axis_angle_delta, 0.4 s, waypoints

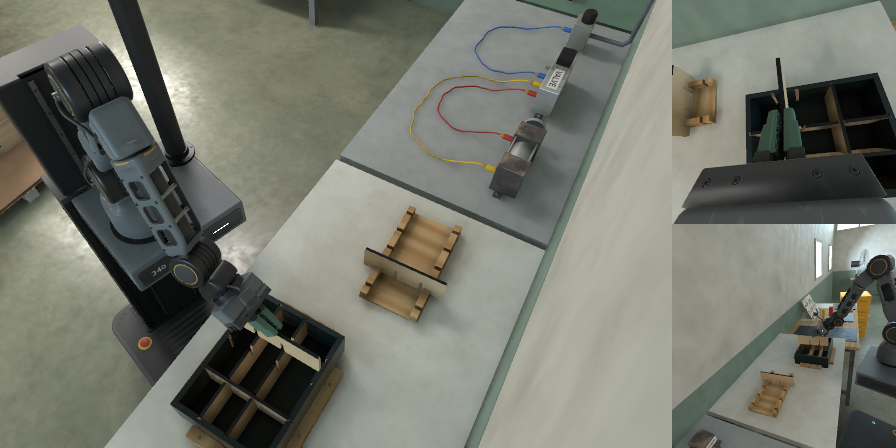R 508 27 1039, 76 23 -60, 29 -96 0, 5. Base. Camera 886 -161 1933, -43 40 -81, 68 73 0

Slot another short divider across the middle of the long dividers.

position: -0.2 -2.6 -2.1; rotation: 0.07 -0.99 0.08 1.4; gripper: 0.0
base: 0.0 0.0 0.0
